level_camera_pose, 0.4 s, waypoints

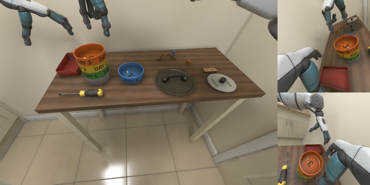R -160 162 467, -5 100 -4, -80 -1 60, 56, tips 22 7 153, 22 112 155, 8 54 93. L -403 226 522, 0 100 0, -78 0 -62, 119, tips 21 30 142, 30 -146 143, 6 -146 144. Base. Camera 398, 0 76 65, 100 0 0
R460540367495600496420499560056t500500500i500500500m500500500 L399556381500600500422500438119t500500500i500500500m500500500 B500500500

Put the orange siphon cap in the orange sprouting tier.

R485545373496600496422499563033t500516500i500482500 L400557381500600500422500438119i500499499
